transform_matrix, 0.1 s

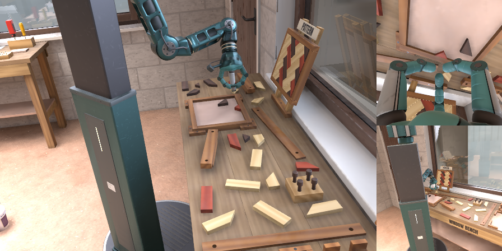R 356 -206 914, 7 -6 -100, 81 58 2, 17, tips 0 -17 137, 14 8 137, -14 8 136. Base. Camera -709 -963 1479, 63 61 -48, 66 -75 -10
matrix: -0.578 0.814 0.065 0.356 0.812 0.581 -0.056 -0.206 -0.084 0.020 -0.996 0.914; gripper: 0.017; thumb: 0.000 -0.017 0.137; index: 0.014 0.008 0.137; middle: -0.014 0.008 0.136
base: 0.000 0.000 0.000

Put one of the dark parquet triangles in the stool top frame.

matrix: -0.563 0.823 0.069 0.378 0.824 0.566 -0.035 -0.168 -0.068 0.037 -0.997 0.888; gripper: 0.036; thumb: 0.000 -0.026 0.137; index: 0.022 0.013 0.136; middle: -0.023 0.013 0.137
